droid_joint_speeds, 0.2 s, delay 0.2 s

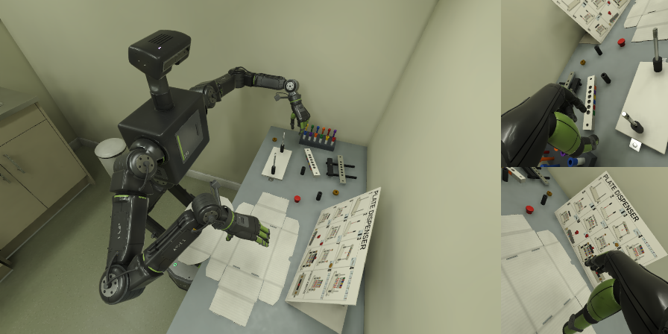R joints 32 57 -18 133 62 -88 25, 403 -230 195, 0 0 -100, 91 41 0, 96, tips 15 -12 123, 21 106 124, 4 106 125, -13 107 122, -28 104 102. L joints 19 81 -17 92 105 -63 -39, 440 449 151, -1 -1 -100, -78 63 0, 27, tips 15 -17 124, 15 -76 125, 6 -43 74, -10 -40 66, -21 -39 59. Torso joints 425. Base. Camera 525 -574 897, -22 66 -72, 95 32 1

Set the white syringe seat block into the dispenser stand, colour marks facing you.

[0.00, 0.00, 0.00, 0.00, 0.00, 0.00, 0.00, 0.00, 0.000, 0.000, 0.000, 0.000, 0.000, 0.000, 0.000, 0.000, 0.000, 0.000, 0.000, 0.000, 0.000, 0.000, 0.000, 0.13, -0.23, -0.20, 0.11, -0.75, 0.24, 1.06, 0.72, 0.000, 0.000, 0.000, 0.000, 0.000, 0.000, 0.000, 0.000, 0.000, 0.000, 0.000, 0.000, 0.000, 0.000, 0.000, 0.000, 0.000, 0.000, 0.00]
